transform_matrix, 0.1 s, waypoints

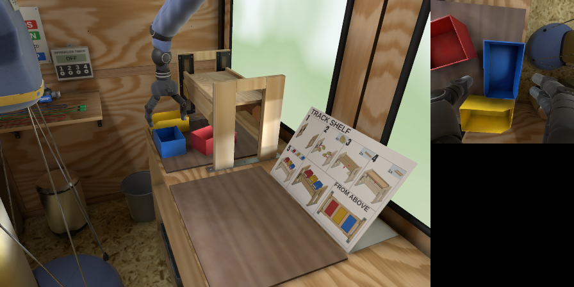R 594 28 147, 1 0 -100, -99 15 -1, 121, tips 0 -73 177, 15 71 178, -15 71 178. Base. Camera 173 -1077 661, 45 75 -48, 86 -51 0
matrix: -0.154 -0.988 0.006 0.594 -0.988 0.154 0.004 0.028 -0.005 -0.005 -1.000 0.147; gripper: 0.121; thumb: 0.000 -0.073 0.177; index: 0.015 0.071 0.178; middle: -0.015 0.071 0.178
base: 0.000 0.000 0.000

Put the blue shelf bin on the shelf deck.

matrix: -0.154 -0.988 0.006 0.594 -0.988 0.154 0.004 0.028 -0.005 -0.005 -1.000 0.127; gripper: 0.122; thumb: 0.000 -0.073 0.176; index: 0.015 0.072 0.178; middle: -0.015 0.072 0.178
